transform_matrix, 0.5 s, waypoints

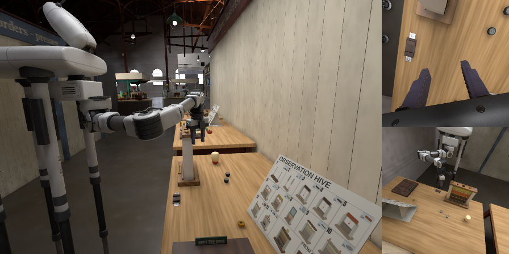R 707 80 293, 1 8 -100, 87 49 5, 48. Base. Camera 635 -913 560, 4 98 -19, 100 -4 -3
matrix: -0.492 0.870 0.012 0.707 0.868 0.490 0.080 0.080 0.064 0.050 -0.997 0.293; gripper: 0.048
base: 0.000 0.000 0.000

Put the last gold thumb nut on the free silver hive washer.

matrix: -0.229 0.973 0.013 0.789 0.973 0.229 0.030 -0.084 0.026 0.019 -0.999 0.205; gripper: 0.051
